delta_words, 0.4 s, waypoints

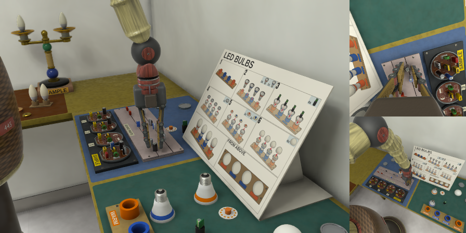R -90 458 907, 0 100 0, -99 0 -13, 23. Base. Camera 1286, -2 39 92, 100 6 0

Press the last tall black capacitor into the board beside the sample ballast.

R down 2 tipaway 0 close 23 B500500500
